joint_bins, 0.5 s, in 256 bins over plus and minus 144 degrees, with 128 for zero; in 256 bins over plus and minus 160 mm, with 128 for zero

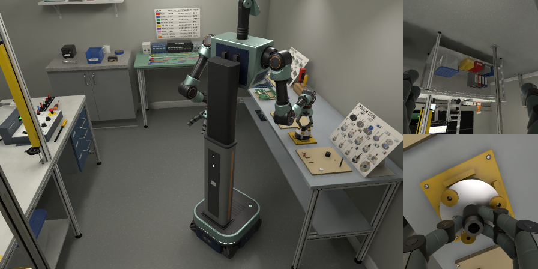R joints -4 13 104 10 -98 63, 403 -308 947, 3 -4 -100, 49 -87 5, 17, tips 0 -17 145, 12 17 147, -12 17 146. L joints -41 7 102 1 -111 84, -28 298 882, -76 10 -65, -14 -99 0, 126, tips 0 75 145, 12 -74 147, -12 -74 147. Torso joints 920. Base. Camera -1295 -959 1964, 61 58 -54, 68 -73 -1

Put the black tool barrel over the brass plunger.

130 127 125 128 125 181 4 128 127 128 128 129 128 128 129 128 128 128 128 128 128 128 255 128 128 128 128 128 128 128 128 128 128 128 128 128
